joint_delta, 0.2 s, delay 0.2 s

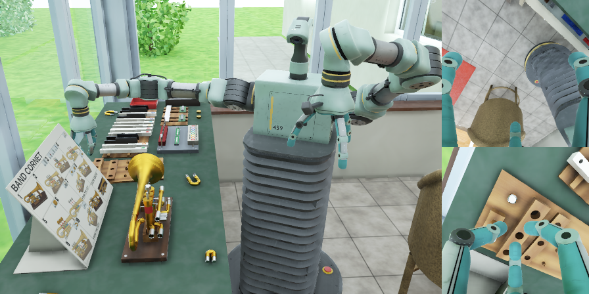R joints 129 93 -121 60 -135 118 -13, 276 -758 89, 0 1 -100, -50 87 1, 27, tips 0 -22 147, 19 11 146, -19 11 147. L joints 129 24 -104 72 -104 130 -89, 516 152 361, 0 0 -100, 0 -100 0, 142, tips 0 82 147, 71 -41 147, -71 -41 147. Torso joints 263. Base. Camera 1351 197 735, -85 -31 -43, -35 94 0

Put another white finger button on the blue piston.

R469478471401577424469499t500499500i500500500m501500500 B500500500
